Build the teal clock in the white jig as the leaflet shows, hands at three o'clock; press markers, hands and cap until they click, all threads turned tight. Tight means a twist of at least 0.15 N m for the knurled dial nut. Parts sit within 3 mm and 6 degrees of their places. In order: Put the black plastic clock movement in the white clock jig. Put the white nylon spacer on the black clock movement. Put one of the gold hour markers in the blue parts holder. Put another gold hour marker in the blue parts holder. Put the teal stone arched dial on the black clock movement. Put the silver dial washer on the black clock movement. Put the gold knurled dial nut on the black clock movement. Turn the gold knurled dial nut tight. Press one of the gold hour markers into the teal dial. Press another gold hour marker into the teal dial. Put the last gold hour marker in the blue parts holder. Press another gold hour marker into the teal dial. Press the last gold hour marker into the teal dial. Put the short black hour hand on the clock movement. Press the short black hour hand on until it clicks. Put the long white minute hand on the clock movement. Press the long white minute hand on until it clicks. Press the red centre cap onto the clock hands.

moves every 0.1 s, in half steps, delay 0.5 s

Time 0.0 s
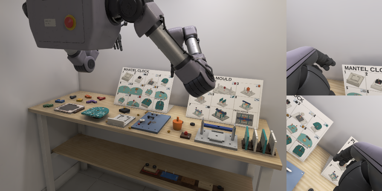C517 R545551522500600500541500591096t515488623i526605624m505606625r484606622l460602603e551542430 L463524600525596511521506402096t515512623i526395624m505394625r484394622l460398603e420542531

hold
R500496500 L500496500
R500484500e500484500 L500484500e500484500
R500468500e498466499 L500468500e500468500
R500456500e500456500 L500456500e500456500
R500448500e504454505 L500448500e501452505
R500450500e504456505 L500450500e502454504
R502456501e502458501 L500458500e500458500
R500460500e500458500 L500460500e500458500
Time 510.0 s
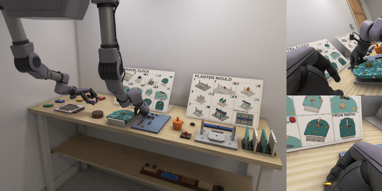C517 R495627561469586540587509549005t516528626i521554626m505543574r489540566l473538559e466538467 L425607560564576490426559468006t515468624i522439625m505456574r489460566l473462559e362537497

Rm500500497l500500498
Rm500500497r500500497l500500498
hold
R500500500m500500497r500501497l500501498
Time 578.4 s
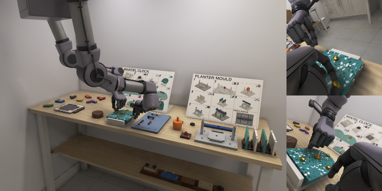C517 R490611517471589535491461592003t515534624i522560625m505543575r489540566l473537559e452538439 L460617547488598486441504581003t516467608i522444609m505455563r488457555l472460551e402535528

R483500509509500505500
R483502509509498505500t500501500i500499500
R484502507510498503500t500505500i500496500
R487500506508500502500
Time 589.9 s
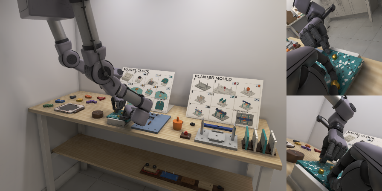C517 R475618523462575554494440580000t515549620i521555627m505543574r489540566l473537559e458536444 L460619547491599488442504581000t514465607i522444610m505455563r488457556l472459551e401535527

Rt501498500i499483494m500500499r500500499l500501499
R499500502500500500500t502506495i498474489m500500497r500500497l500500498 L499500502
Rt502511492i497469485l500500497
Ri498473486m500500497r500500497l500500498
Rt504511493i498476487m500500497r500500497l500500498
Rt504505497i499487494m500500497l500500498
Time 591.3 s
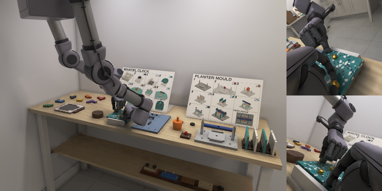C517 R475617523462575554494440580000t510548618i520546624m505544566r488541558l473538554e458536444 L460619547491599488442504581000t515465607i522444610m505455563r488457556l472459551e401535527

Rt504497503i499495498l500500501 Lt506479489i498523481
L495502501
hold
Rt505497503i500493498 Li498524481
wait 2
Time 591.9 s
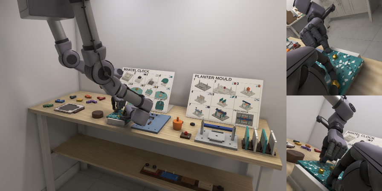C517 R475617522462575554494440580000t511549619i520548624m505544569r489541561l473538555e458536443 L460619547491599488441504581000t515464607i522444610m505455563r488457556l472459551e401535527

R493512503 L493506503
L492508502
R493514503 L489510503
L487512502
R492514502 L487514502
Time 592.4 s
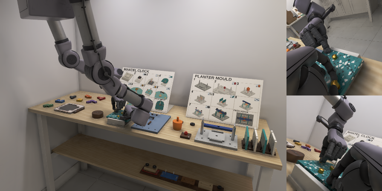C517 R475618522462575554494440580000t511551620i520548625m505544570r489541562l473538556e458536443 L460619547491599488441504581000t514464607i522444610m505455563r488457556l472459551e401536527

R492516502 L490514501
L490516501
L490516501t508480491
L488514500t505479490i498522485
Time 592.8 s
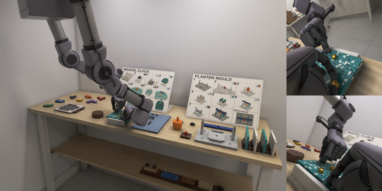C517 R475618522462575554494440580000t512552620i520548625m505544570r489541562l473538556e459536444 L460620547491599488441505581000t514464606i522444609m505455563r488457556l472459551e401536527

L488516500
hold
hold
L490514501t506481491i498521486
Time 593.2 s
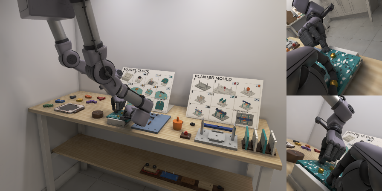C517 R475618522462575554494440580000t512552620i520548625m505544570r489541562l473538556e459536444 L460621547491599488441505581000t514464606i522444609m505455563r488457556l472459551e401535528

L490512501t506482492i499519487
L493510500t506484493i499518488
L495508501t506485494i499518489
Li499517490
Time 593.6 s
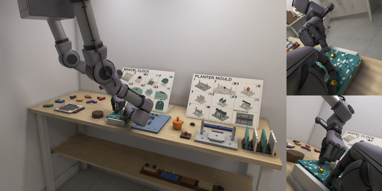C517 R475618522462575554494440580000t512552620i520548625m505544570r489541562l473538556e459536444 L460621547491599488441505581000t512464605i522444609m505455563r488457556l472459551e401535528

Lt505486494
Li499516490
hold
Lt505487495i499515491
L496506500t505489497i499514493
L497504501t505490497i499513493
L497504501i499512494
L497504501t503493498i499509496
Lt501497499i500503498
Lt500500499i500501500
Li500499500
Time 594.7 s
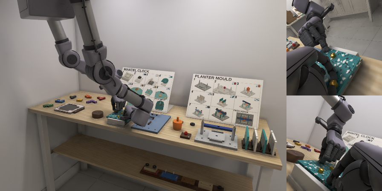C517 R475618522462575554494440580000t512552620i520548625m505544570r489541562l473538556e459536444 L460621547491599488441504581000t512464606i522445609m505455563r488457556l472459551e401535528

Lt500501500
Li500499500
L497502501t500503501i500497500
Lt501507503i501492501m500501503r500501503l500501502
Lt503508503i501492501m500501506r500501505l500501504
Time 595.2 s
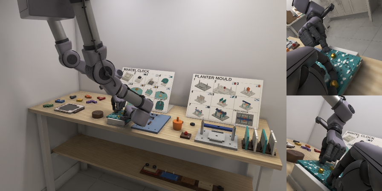C517 R475618522462575554494440580000t512552620i520548625m505544570r489541562l473538556e459536444 L460621547491599488442504581002t512466606i522443609m505455563r488457556l472459551e401535528

Lt504509503i501492501r500501505l500501504
Lt503508503m500500506r500501506l500501505
L497500501t502503503i500501500m500500507r500502506l501502505
L499496502t500500501i500503499m500500505
L499496502t500495499i500507498m500500501r500501500l500501500
Lt500491497i499509496m500500497r500500497l500500497
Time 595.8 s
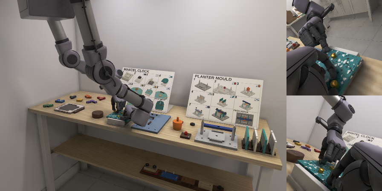C517 R475618522462575554494440580000t512552620i520548625m505544570r489541562l473538556e459536444 L460620547491599488442504581011t515471607i523435610m505456568r488458560l472460554e401535527

Lt500490497i499508497
Lt499502501i500496502m500500502r500500502l500500502
hold
Lt500506502i501493503
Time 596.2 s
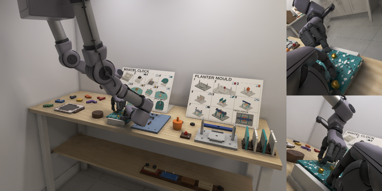C517 R475618522462575554494440580000t512552620i520548625m505544570r489541562l473538556e459536444 L460620547491599488442504581011t516472608i522436609m505457573r489460565l473462559e401535527

Lt500503501i500498501
L496500502t500501500
Lt500499500
hold
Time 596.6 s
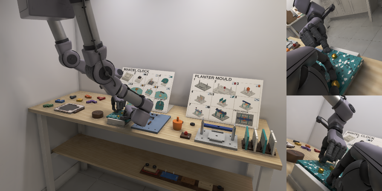C517 R475618522462575554494440580000t512552620i520548625m505544570r489541562l473538556e459536444 L460620547491599488441504581007t515469608i522438609m505457573r489460565l473462558e401535527

hold
Lt500496500i500504500
Lt500496500i500505500
Lt500496500i500505500
Li500505500
Lt500498500i500505500
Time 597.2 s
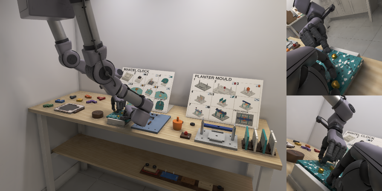C517 R475618522462575554494440580000t512552620i520548625m505544570r489541562l473538556e459536444 L460620547491599488442504581010t516471608i522436610m505457574r489460566l473462559e401535527

Lt500503500i500503500
Lt500499499i500503498
Lt501496497i500504496m500500497r500500498l500500498
Lt501493496i500506495r500500497
Lt501494497m500500497l500500497
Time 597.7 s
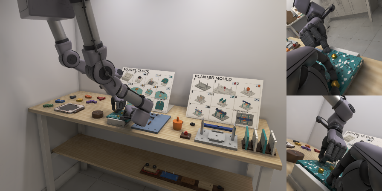C517 R475618522462575554494440580000t512552620i520548625m505544570r489541562l473538556e459536444 L460620547491599488442504581003t516467609i522442610m505457574r489460566l473462559e401535527

Lt501493498i500507497m500500497r500500497
Lm500500497r500500497l500500498
Lm500500497l500500498
Lm500500497r500500497l500500498
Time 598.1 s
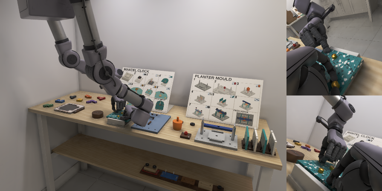C517 R475618522462575554494440580000t512552620i520548625m505544570r489541562l473538556e459536444 L460620547491599488441504581003t516468608i522444609m505456573r489460565l473462558e401535527

hold
Lm500500497r500499497l500499498
hold
Lt501493497m500500497l500499498
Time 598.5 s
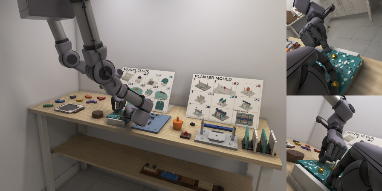C517 R475618522462575554494440580000t512552620i520548625m505544570r489541562l473538556e459536444 L460620547491599488441504581002t515467608i522444609m505456568r489460561l473462555e401535527

L498500503m500499498r500499499
hold
Lm500499499r500499499l500499499
hold
Lt501491496i499509495r500499500
L496500502t503483491i499515490m500500501l500500501
L496502502t504477487i499521485
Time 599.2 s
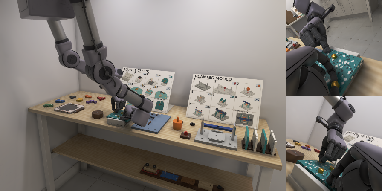C517 R475618522462575554494440580000t512552620i520548625m505544570r489541562l473538556e459536444 L460620547491599488441504581003t515467608i522444609m505455563r488458556l472460551e401535527

L493504503l500499500
L492506502t504476486i498522484
L492508502m500500499r500499499
L490510501
L490512501
L488512500
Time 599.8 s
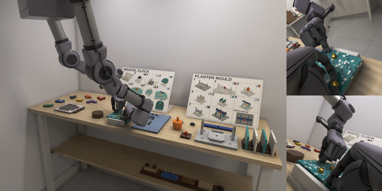C517 R475618522462575554494440580000t512552620i520548625m505544570r489541562l473538556e459536444 L460620547491599488441505581002t515466608i522444609m505455564r488458557l472460552e401535527

L486514501
hold
hold
L488512500t504480489i498520487
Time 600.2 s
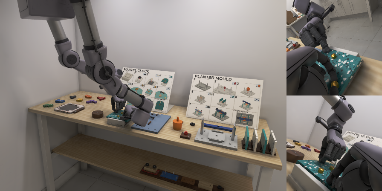C517 R475618522462575554494440580000t512552620i520548625m505544570r489541562l473538556e459536444 L460620547491599488441505581002t514466608i522443609m505455563r488457556l472459551e401535527

L492508502t504482491i499518489
R493514500 L493506503t504484492i499516490
R495512501 L495504501t503488495i499512494
R496506500 Lt501496498i500505498
R497502498 L493502503t500501500i500500499
R499498497 L493500503i500499500
R499492497t504498502i499492497 L495496501t500502500
R499486497 L497492501t500502500i500500499
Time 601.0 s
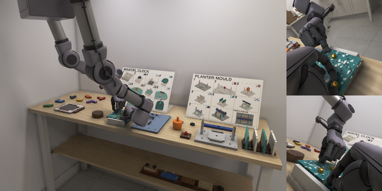C517 R475618522462575554494440580000t512552620i520548625m505544570r489541562l473538556e459536444 L460620547491599488441505581002t514466608i522443609m505455563r488457556l472459551e401536527

R498482499t504494502i500504501m500500501r500499501l500500501 L500488500t500504500i500498499
R499480502m500500503r500499503l500499502 L500482500t501506500i501492499m500501503r500501503l500501502
R499480502t505497501i500501500l500499503 L498480499t501506500i501492500m500501506r500503506l501502505
R500488500t505506498i499490496m500500499r500500499l500500499 L500488500m500500507r500503506l501502506
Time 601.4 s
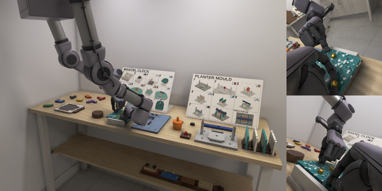C517 R475617522462576553494440580000t511549621i520546624m505544570r489541562l473538556e456537442 L459620548491599488441504581004t514467608i522441610m505455563r488457556l472459551e400536527

Rt505507498m500500497r500500497 Lt501501501i500498501m500500506r500502506l500502505
Rt505507498i499489495 L501500498m500500505r500501505l500501503
Rt504494503i500502501m500500497r500501498l500501498 Lm500501504
Rt504493503i501505502m500500501r500501501l500500501 Lr500500502l500500501
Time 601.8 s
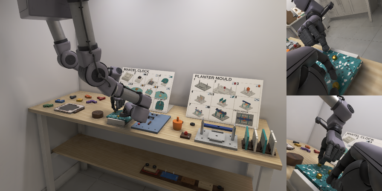C517 R475613522462576553494441580000t511548622i520548624m505544571r489540564l473538557e451538440 L459616548491599488442504581010t514472608i522437609m505456564r488457557l472460552e399536526

Rm500500503r500500502l500500502 Ll500500501
Rt503495501m500500504r500499503l500499503 L503502499
Rt503496500i500501500
R501502498t503497500i500499500r500500501
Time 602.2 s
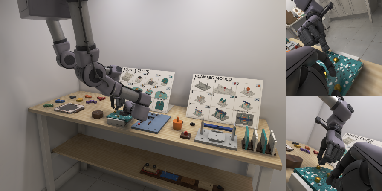C517 R475612522462576553494441580000t511549621i520545624m505544569r489540561l473538556e451538440 L459615548491599488441504581014t515474609i523433610m505456572r489460565l473462558e399536526

Rm500500498r500501499l500500499
Rt502498501m500500497r500501498l500500498
Rm500500497r500501498
R500492500m500500498r500500498l500501498 L501494498
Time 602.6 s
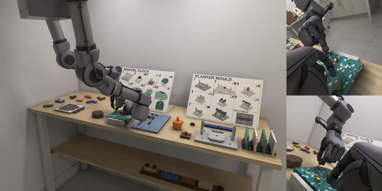C517 R475612522462576553494441580000t511547622i520548625m505544572r489540563l473538558e451538440 L459615547491599488442504581014t515474609i523433610m505457574r489460566l473462559e399536526

R500480500t502497500i500501500 L501480498
R498466499m500500499r500500499 L500464500
R497452501i500502501 L500452500
R499448502 L500450500
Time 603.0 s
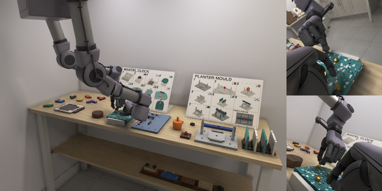C517 R475612522462576553494441580000t510547621i520547624m505544570r489541563l473538557e451538439 L459615547491599488442504581014t515474609i523433610m505457574r489460566l473462559e399536526

R499456502t501497501 L500458500
R500472500i500502501 L500472500
R500488500 L500486500
hold
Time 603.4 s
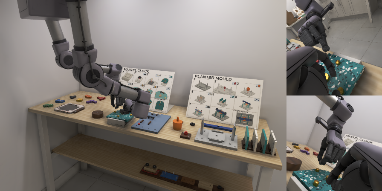C517 R475606522462576553494441580000t510546620i520546624m505544568r489541561l473539555e445538437 L459610547491599488441504581014t515474609i523433610m505457574r489460566l473462559e397537523

Ri500503501
R500500500
Rt501496501i501506502
Rt500484503i502519504m500499511
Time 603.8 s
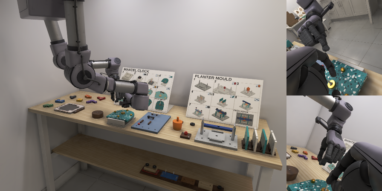C517 R475598522462576553494441580000t510545620i520547624m505544568r488541561l473539555e441538435 L459602547491599488442504581014t515474609i523433610m505457574r489460566l473462559e396537522

R500500500t495467504i504539504m500507534r500500501
Rt498453502i504546500m500542554r500499503l500499502
Rt501455498i504542496m500556544r500499505l500499504
Rt505470497m500548522
Rt506487498m500524503
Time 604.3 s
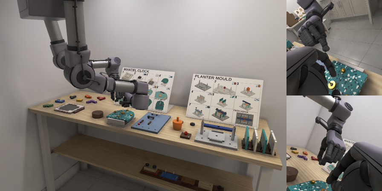C517 R475598522462576553494441580000t510537622i521557627m505542574r488541561l473539555e441538435 L459602547491599488442504581014t515474609i523433610m505457574r489460566l473462559e396537522

Ri501509497m500514500l500500501
hold
hold
Rt501501500
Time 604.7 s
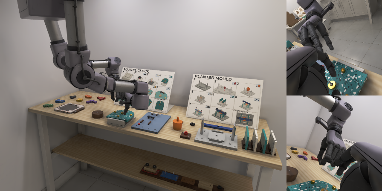C517 R475598522462576553494441580090t510490623i525597627m505593625r489540565l473538559e441538435 L459602547491599488442504581014t515474609i523433610m505457574r489460566l473462559e396537522

hold
B500500502
Rt501500501i500503499 B502500508
B504500518
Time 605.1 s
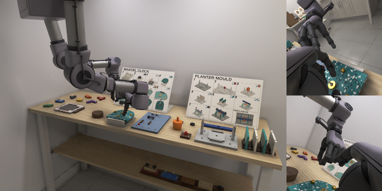C517 R475598522462576553494441580096t514487623i526603625m505606626r489540566l473538559e441538435 L459602547491599488442504581014t515474609i523433610m505457574r489460566l473462559e396537522

B506500528
B508500537
B509500545
B511501552
B512501559
B514501566
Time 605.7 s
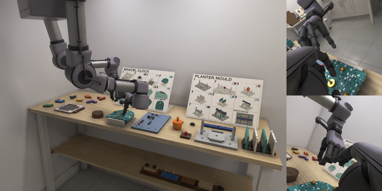C517 R474598525460576552491441580096t515487623i526603625m505606625r489540566l473538559e444538438 L457602550491599488439504579014t515474609i523433610m505457574r489460566l473462559e394537522

B515501572
B516501575
B516501579
B516501580
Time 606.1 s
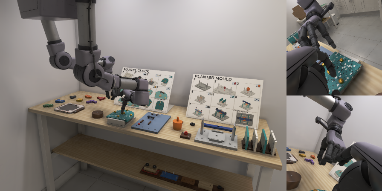C517 R468598537453576546480441578096t515488623i526604625m505606625r489540566l473538559e451538447 L448602559493599487428504569014t515474609i523433610m505457574r489460566l473462559e389537523

B517501582
B517501583
B517501580
B516501578
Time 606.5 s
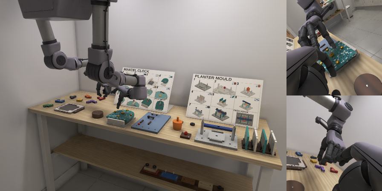C517 R457598553444576535464441572096t515488623i526604625m505606625r489540566l473538559e460538463 L432602571496599486415504552014t515474609i523433610m505457574r489460566l473462559e382537523

B515501574
B515501571
B514501565
B512501558
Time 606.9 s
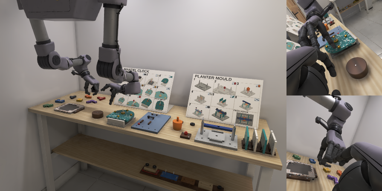C517 R439598568438576520447441561096t515488623i526604625m505606625r489540566l473538559e464538481 L411602579500599485405504530014t515474609i523433610m505457574r489460566l473462559e374537520

B510500552
B509500545
B508500536
B506500526
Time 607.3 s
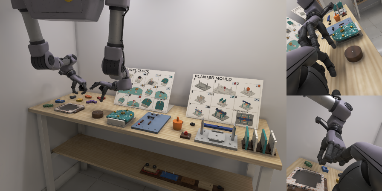C517 R421598578435576506435441548096t515488623i526604625m505606625r489540566l473538559e465538498 L391602582503599485400504508014t515474609i523433610m505457574r489460566l473462559e368537517

B504500518
hold
hold
hold
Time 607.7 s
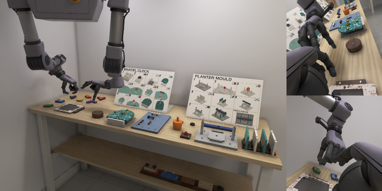C517 R408598582435576496429441538096t515488623i526604625m505606625r489540566l473538559e463538508 L378602582505599486400504493014t515474609i523433610m505457574r489460566l473462559e365537514

hold
hold
R515502495502496497500t500506502i500498501m500497500
R533504487503490495500t500510502i499494501m500494500
